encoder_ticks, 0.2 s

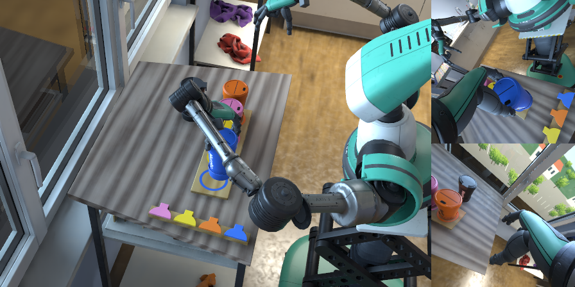R joints 93 102 -53 116 94 -79 17, 430 -432 263, 0 0 -100, 100 0 0, 92, tips 15 -6 124, 24 100 126, 6 100 125, -10 40 66, -21 39 59. L joints 119 36 -89 77 140 -99 -77, 483 106 261, -2 0 -100, 62 79 -1, 75, tips 15 -3 126, 24 -93 126, 6 -92 125, -10 -43 56, -22 -42 51. Torso joints 182. Base. Camera 312 1131 1333, 12 -68 -72, -97 -23 5
3106,3204,1444,3367,3118,1149,2239,92,15,-6,124,24,100,126,6,100,125,-10,40,66,-21,39,59,3406,2462,1032,2925,3640,918,1167,75,15,-3,126,24,-93,126,6,-92,125,-10,-43,56,-22,-42,51,182,0,0,2048

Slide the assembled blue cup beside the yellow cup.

3106,3204,1444,3368,3118,1148,2240,92,15,-7,124,24,100,126,6,100,125,-10,40,65,-21,39,59,3404,2480,1031,2949,3635,942,1190,59,19,-60,115,21,-62,124,6,-62,119,-11,-43,56,-21,-41,51,182,0,0,2048
